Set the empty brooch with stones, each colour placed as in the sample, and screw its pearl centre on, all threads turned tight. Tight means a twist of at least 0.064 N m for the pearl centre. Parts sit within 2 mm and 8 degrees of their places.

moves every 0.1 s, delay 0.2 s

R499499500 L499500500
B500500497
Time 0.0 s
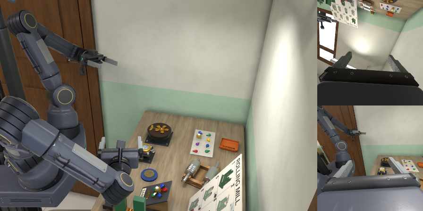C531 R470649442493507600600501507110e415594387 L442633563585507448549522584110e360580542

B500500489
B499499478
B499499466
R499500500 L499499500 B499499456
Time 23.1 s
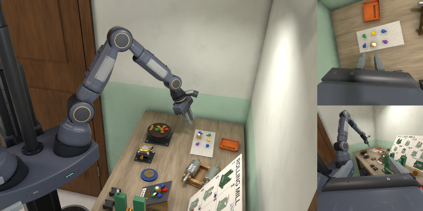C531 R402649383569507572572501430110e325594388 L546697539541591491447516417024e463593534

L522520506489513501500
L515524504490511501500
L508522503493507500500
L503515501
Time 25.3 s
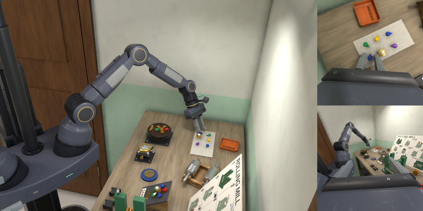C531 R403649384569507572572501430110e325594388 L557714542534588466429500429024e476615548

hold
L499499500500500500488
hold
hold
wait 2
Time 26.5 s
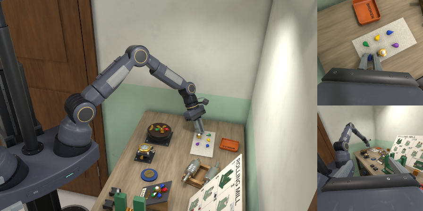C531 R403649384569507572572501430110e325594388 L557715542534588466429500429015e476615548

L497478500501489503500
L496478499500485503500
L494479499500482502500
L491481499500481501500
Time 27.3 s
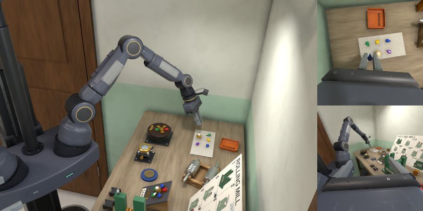C531 R402649384569507572572501430110e325594388 L553700541540589480460498408015e468599537

L486493497499482499500
L485495497499482499500
L485496497499481498500
L486497496498481498500
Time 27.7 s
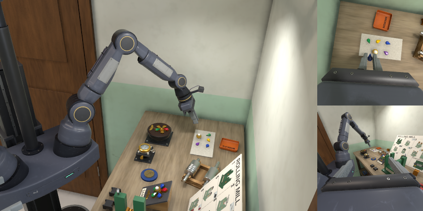C531 R403649384569507572572501430110e325594388 L548697540545589491486497401015e463592531

L485498497498481499500
L485499497498481500500
L485499497498481500500
L485500497498481500500
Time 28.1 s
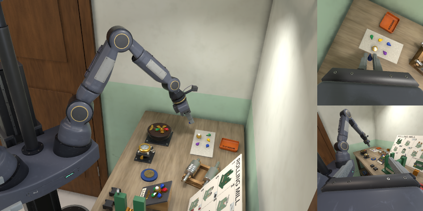C531 R403649384569507572572501430110e325594388 L542696538548588503514495401015e460588525

L486499497497481500500
L486499497497481500500
L486499498498481501500
L485500497498481502500
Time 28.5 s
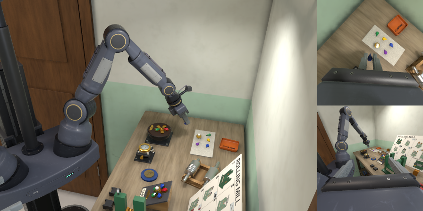C531 R402649384569507572572501430110e325594388 L536696537546588512540492409015e458585516

L486500497498481502500
L486500497498480502500
L487499498499481502500
L486499497499481503500
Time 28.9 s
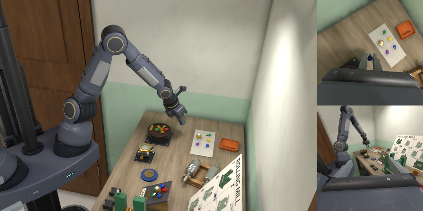C531 R402649383569507572572501430110e325594388 L530696535539589521563491423015e458585506

L486499497499481503500
L485500497500481503500
L485500497501481503500e503507468
L485499497501481504500e503508469
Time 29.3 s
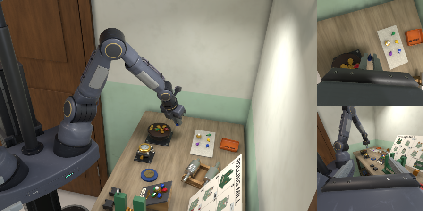C531 R402649383569507572572501430110e325594388 L525696534529591530582493443015e459586494

L486499497501482503500
L484500497502482503500
L483500497503482503500
L483500496503481502500
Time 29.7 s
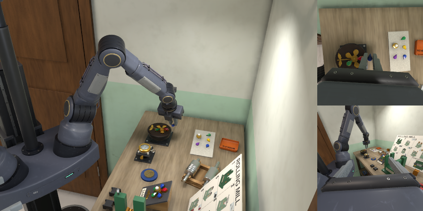C531 R402649383569507572572501430110e325594388 L519696532516591537594497467015e459589483

L482500497504481501500
L482501497504483501500
L482501497504486500500
L485501497503490500500
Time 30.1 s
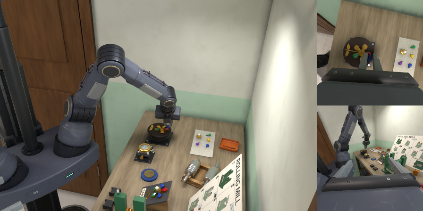C531 R402649383569507572572501430110e325594388 L512696531502590544600500494015e460594472

L489502498502494500500
L494501500
hold
hold
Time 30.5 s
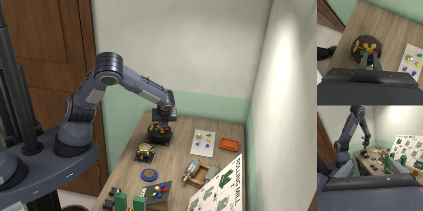C531 R402649383569507572572501430110e325594388 L506697530496588548600500507015e459596467

L500500501
L500501501
L500505501
L500510501
L499512501
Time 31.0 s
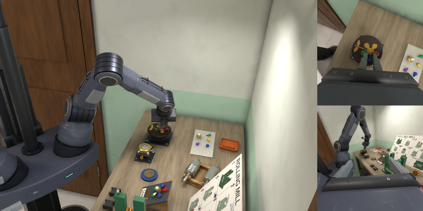C531 R402649383569507572572501430110e325594388 L506697530496588548600500507015e459596467

L499512501500500499500
L499509500
L500506500
L500502501
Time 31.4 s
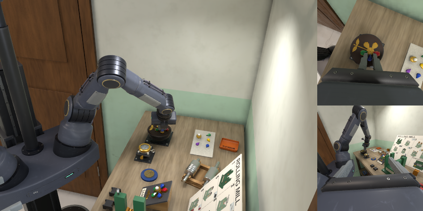C531 R402649383569507572572501430110e325594388 L506702530497588548600500507015e462599466

hold
hold
L499501501500500500509
hold
hold
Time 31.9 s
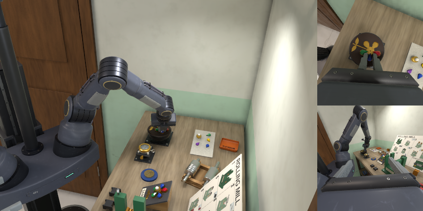C531 R402649383569507572572501430110e325594388 L506703530497588548600500506015e462599466

hold
L501496500
L502491500
L511486499498502499500
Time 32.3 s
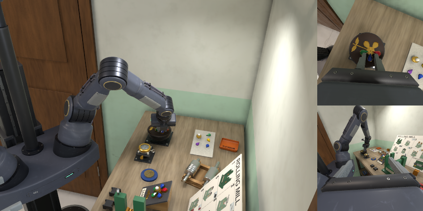C531 R402649383569507572572501430110e325594388 L506703530497588548600500507024e462599466

L523484497495505497500
L533486495492509495500
L535491494491511492500
L535496495490512490500
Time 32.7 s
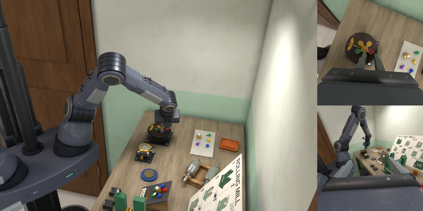C531 R402649383569507572572501430110e325594388 L515697528503590542600496500024e461595472

L534499494490513489500
L536500494490514490500
L539499493492515492500
L545499493495516496500
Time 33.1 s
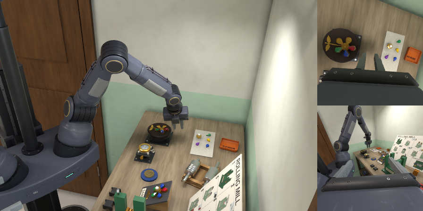C531 R402649383569507572572501430110e325594388 L530696525522594527597482483024e462590485

L548499492498516501500
L548502491501515507500
L546507491504514511500
L537516493505512512500
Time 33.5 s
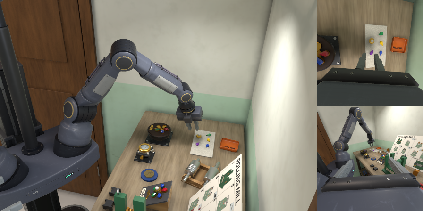C531 R402649383569507572572501430110e325594388 L549696522526595518591482463024e473596492

L528526495504510511500
L518528498503507508500
L508524499501504504500
L501513499500502501500
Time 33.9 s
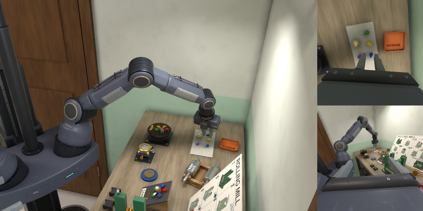C531 R403649384569507572572501430110e325594388 L562706519513597521586499449024e487612489

hold
hold
hold
L500499501
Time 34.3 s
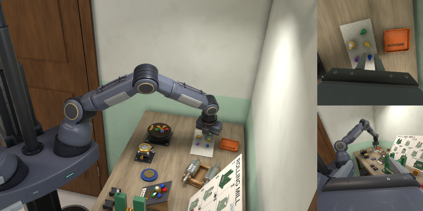C531 R402649384569507572572501430110e325594388 L563709519513597521585500448024e488615489

hold
hold
L499503500
L499507501
L499511501
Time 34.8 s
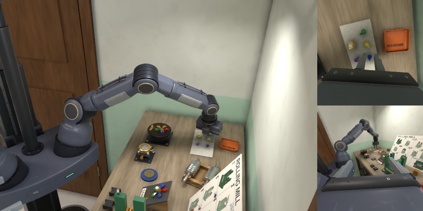C531 R402649384569507572572501430110e325594388 L563710519513597521585500448024e489615489

L500512501
L499510500
L499506501
L499502501
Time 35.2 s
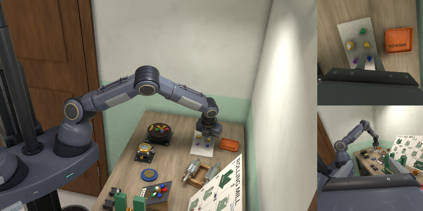C531 R402649384569507572572501430110e325594388 L563714519513597521585500448024e490618489

hold
hold
L499499500500500500488
hold
hold
